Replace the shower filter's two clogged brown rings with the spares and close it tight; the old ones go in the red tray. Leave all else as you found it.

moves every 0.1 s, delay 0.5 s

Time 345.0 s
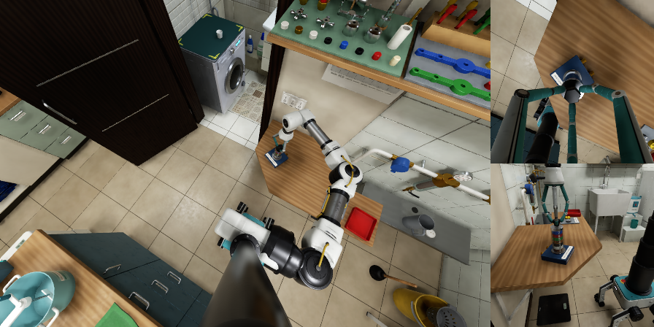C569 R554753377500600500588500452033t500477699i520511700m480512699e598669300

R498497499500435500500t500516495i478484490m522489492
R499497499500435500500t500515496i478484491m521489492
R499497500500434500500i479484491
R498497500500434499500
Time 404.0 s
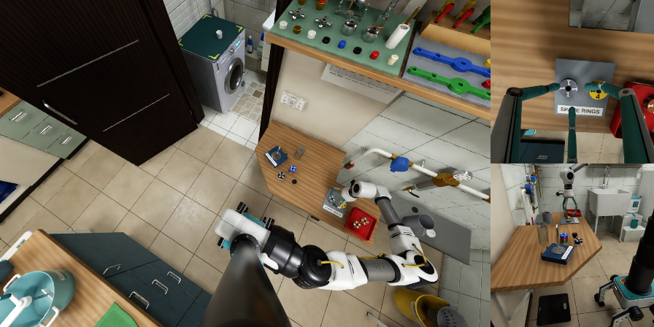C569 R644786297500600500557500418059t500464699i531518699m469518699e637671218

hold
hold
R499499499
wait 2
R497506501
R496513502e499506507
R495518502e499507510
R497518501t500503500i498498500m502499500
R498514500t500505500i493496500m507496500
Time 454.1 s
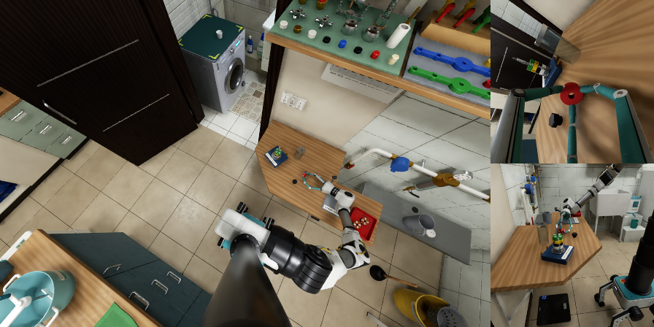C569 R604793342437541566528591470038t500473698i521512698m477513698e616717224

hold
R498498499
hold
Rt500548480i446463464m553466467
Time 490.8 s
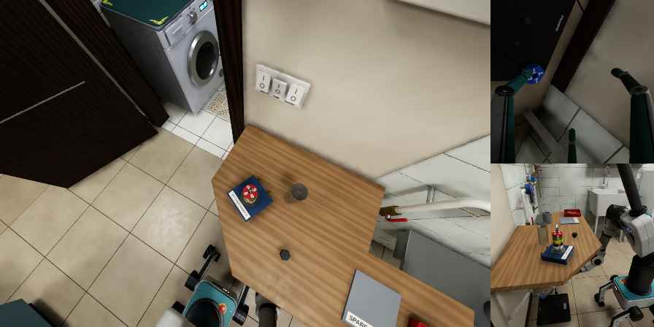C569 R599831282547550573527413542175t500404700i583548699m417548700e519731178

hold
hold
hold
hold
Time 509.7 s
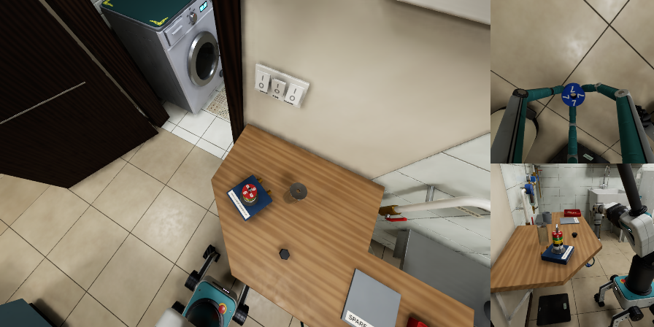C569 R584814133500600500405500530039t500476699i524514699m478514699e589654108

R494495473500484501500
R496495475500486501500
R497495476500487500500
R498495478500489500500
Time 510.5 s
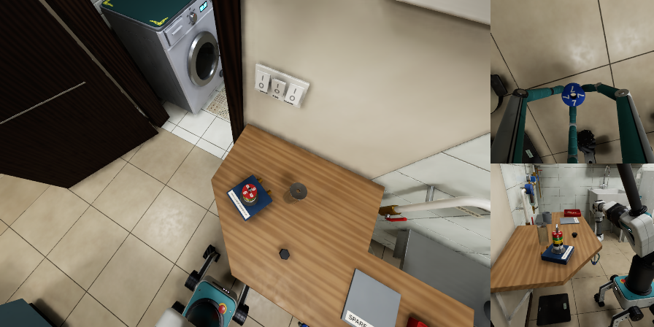C569 R578810117500600500403500475039t500476699i524514699m478514699e590648108

R499496485499493500500
R499496486499493500500
R498496487499494500500
R498496489500494500500
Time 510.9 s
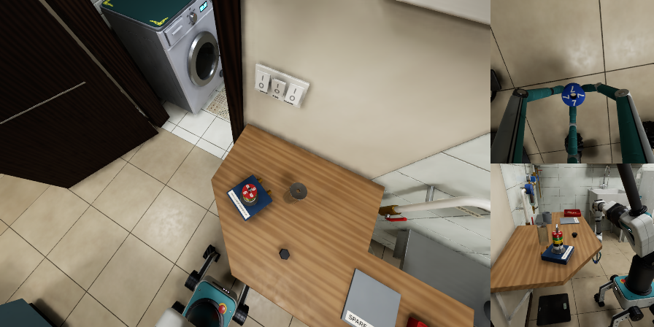C569 R578809110500600500407500464039t500476699i524514699m478514699e590647109

R498496491500495500500
R498496493
R498497495500498500500t501515496i470486489m525489492
hold
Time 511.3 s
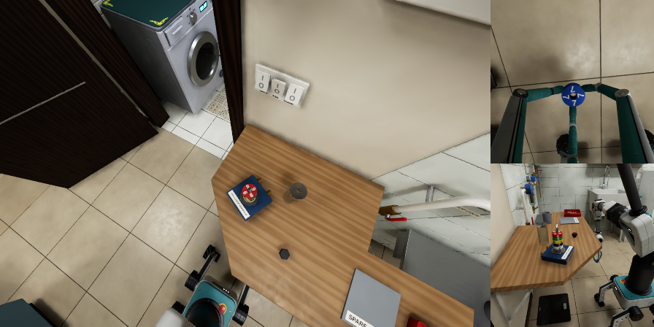C569 R579808105500600500410500457039t500476699i524514699m478514699e590646109

hold
hold
Rt501514496i472486489m524490492
hold
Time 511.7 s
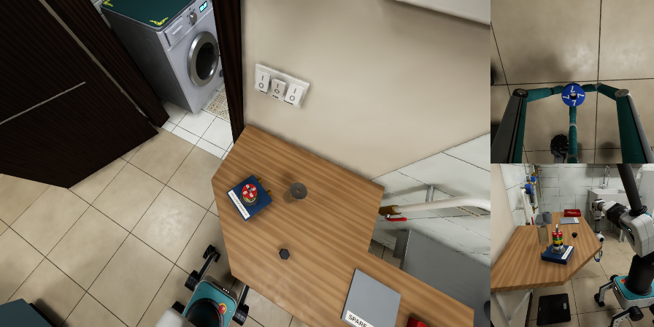C569 R579808101500600500412500453039t500476699i524514699m478514699e591646109

hold
R496496502t501515496i471485489m525490492
R497491503501500499500e498495496
R498483504e496486493
R498476503e494479489
R496473501e493476488
R494478499499500500500e494481489
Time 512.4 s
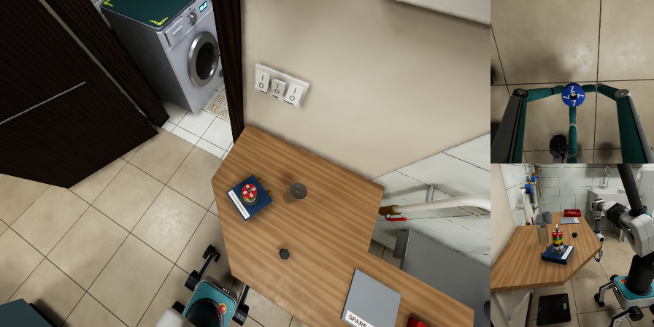C569 R580808101500600500412500452039t500476699i524514699m478514699e591646109

R493486497
hold
Rt501514496
hold
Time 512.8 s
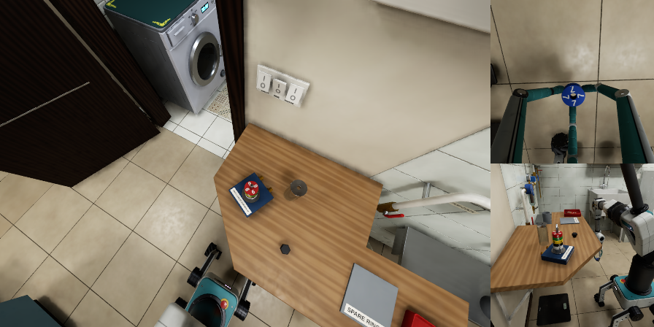C569 R583809107500600501412501452039t500476699i524514699m478514699e593647113

hold
R493495490495500501500
R490493478489500502500
R487492468485500504500
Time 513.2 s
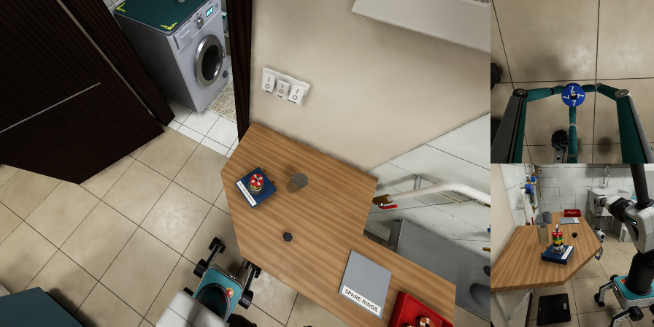C569 R587813114500600500412500452039t500476699i524514699m478514699e596651119

R486492464483500504500
R486492463483500504500
R487492464483500504500
R489494474488500503500
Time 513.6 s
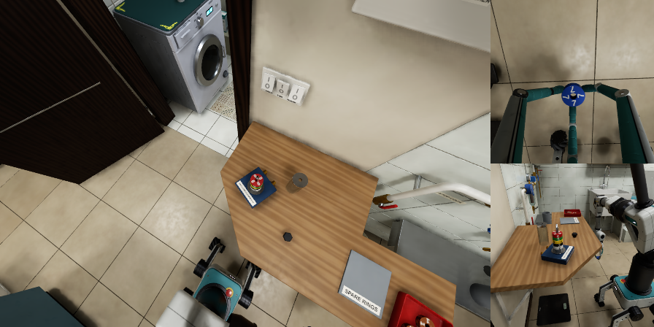C569 R586812112499600498412498452039t500476699i524514699m478514699e596650119

hold
hold
hold
R498498500
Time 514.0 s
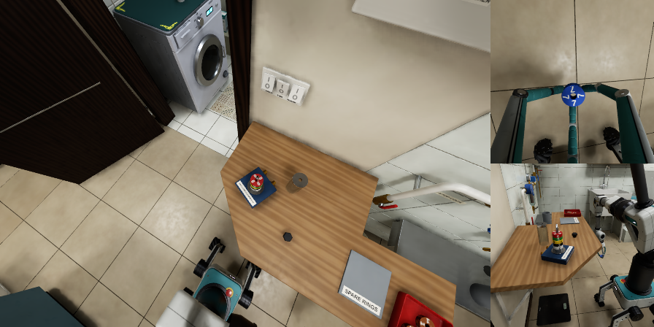C569 R583810100495598481413486453039t500476699i524514699m478514699e596650119

hold
hold
R498496501e498500497
R499492502e497496495
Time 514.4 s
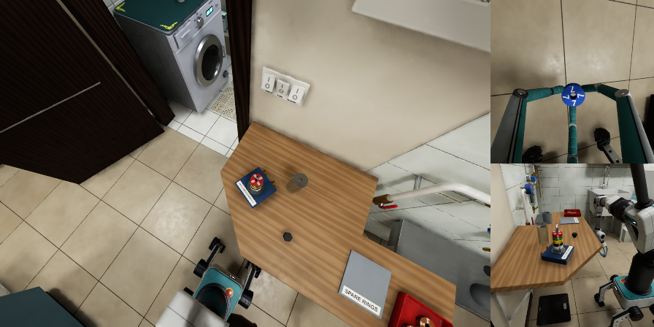C569 R581809094493596473413480455039t500476699i524514699m478514699e596650119

R499487502e496491493
R499483502e495486491
R498479502500500499500e494482489
R498475502e493478487
R498471501501500499500e493474487
R498467501e494470488
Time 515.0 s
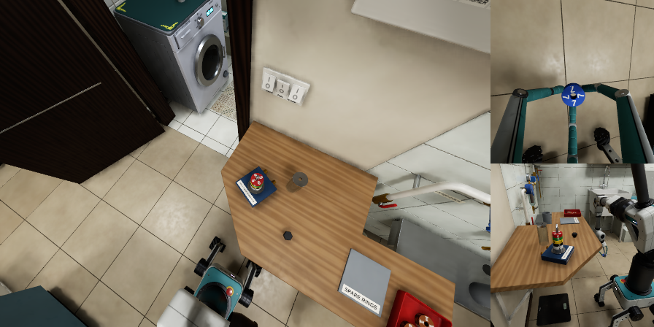C569 R582810096493596473413480455039t500476699i524514699m478514699e596651120

R498465501e494469489
R498467501e493472488
R498470501e492474487
R498472500e492477486
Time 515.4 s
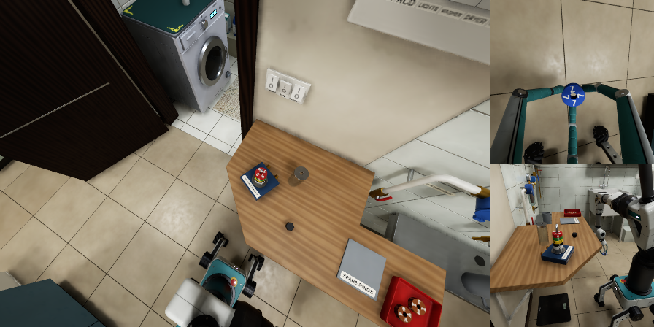C569 R588813106493596473413481455039t500476699i524514699m478514699e600654127

R498472501t501514496i472485489m524491492e492477486
R498471500e492476487
R498471501e492476487
R498470500t501515496i471485489m525491492e493476487
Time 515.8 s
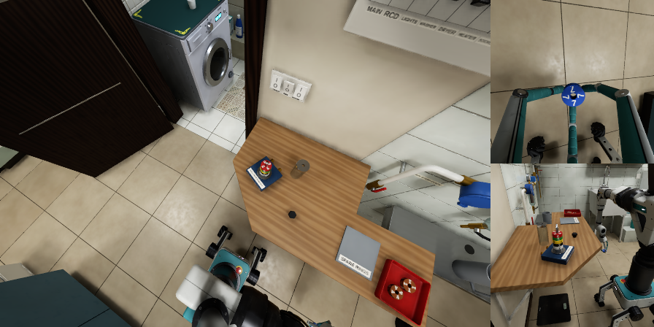C569 R595814119494596474413482454039t500476699i524514699m478514699e606655137

R498471500e492477487
R498470500e493475487
R498471500e493476488
R498471500e493476489
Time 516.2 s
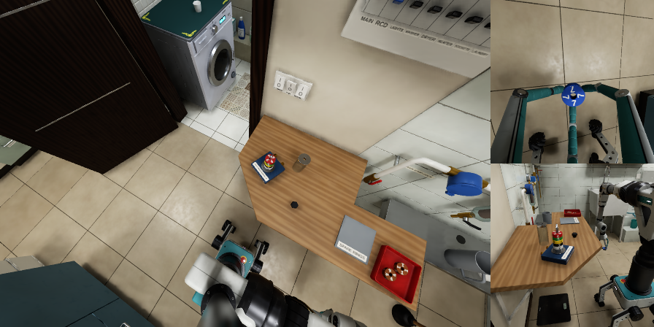C569 R601817132494596474413482455039t500476699i524514699m478514699e610658145

R498471500e494477489
R498471500e494477489
R498471500e494477489
R498471500e494477489
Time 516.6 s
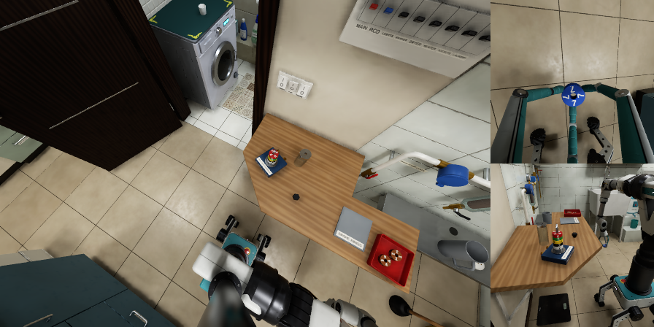C569 R607818143493596474413482455039t500476699i524514699m478514699e614660153

R498469499e494476490
R498469499e494476490
R498468499499500500500e494475491
R499470500e494476491
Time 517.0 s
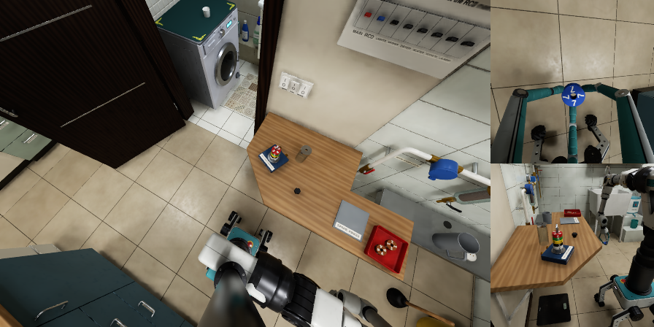C569 R613819153493596474413482455039t500476699i524514699m478514699e618661159

R499469500e495475492
R498470500e495476492
R498469499e495475493
R498468499e495474493
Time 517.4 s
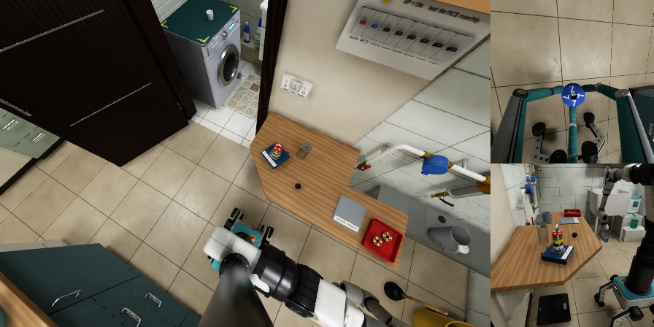C569 R617820161493596474413482455039t500476699i524514699m478514699e621662165

R498468499e496474493
R498467499e496472494
R498468500e496473494
R498467500e497473495
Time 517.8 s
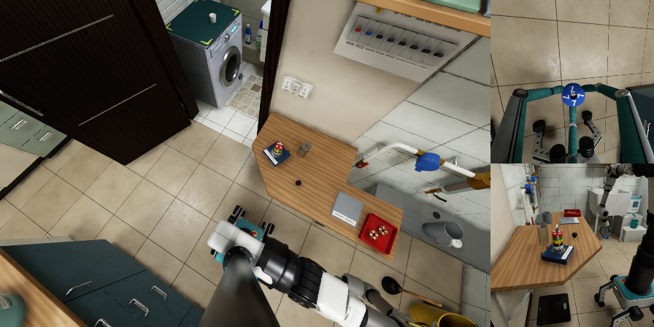C569 R621820169493596473413481455039t500476699i524514699m478514699e623663170

R498469499e497474495
R498469499e497474496
R498468499e498474496
R499469500e498475497
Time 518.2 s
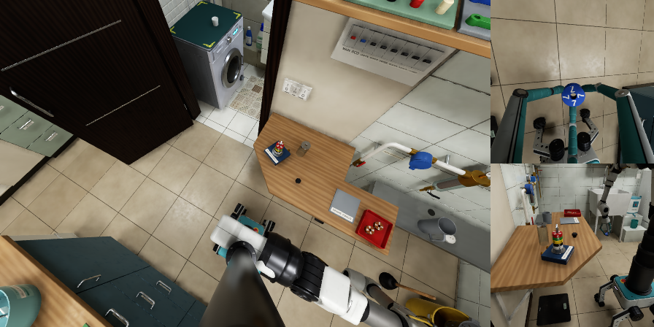C569 R624820174493596473413481455039t500476699i524514699m478514699e625664174

R498471500499500501500e498476497
R498473500e498479497
R498474501e498479498
R499473500500500500500e498478498
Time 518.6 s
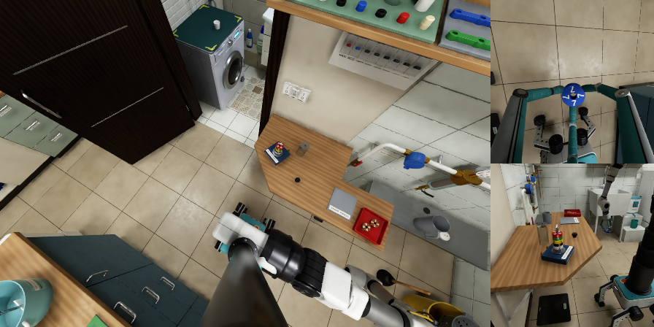C569 R626820178493596473413481455039t500476699i524514699m478514699e626664176

R498474500e498479497
R498477500e497482497
R498482500e497486497
R499486500
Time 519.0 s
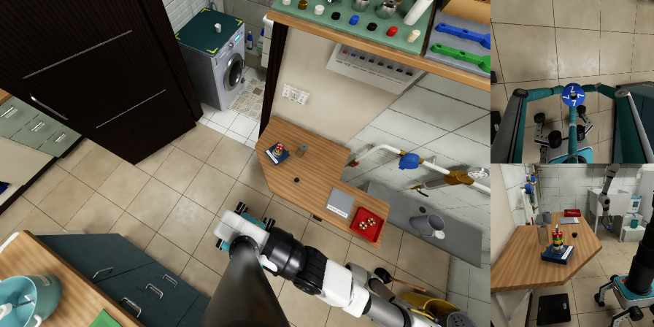C569 R627820180493596472413480455039t500476699i524514699m478514699e627664178

R499490500e499495499
hold
hold
hold
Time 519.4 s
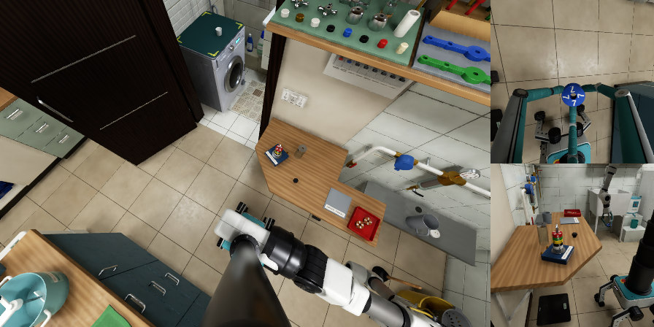C569 R628821181493596472413480455039t500476699i524514699m478514699e627665179

hold
R491495519504500499500
R482492537508500498500
R475489552511500497500
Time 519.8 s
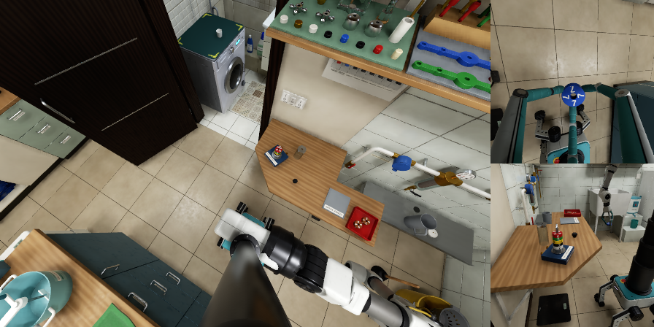C569 R628821181493596472413480455039t500476699i524514699m478514699e627665179

R472489558512500496500
R472489558513500496500
R472489559513500497500
R472488559513500497500
R472487558512500497500
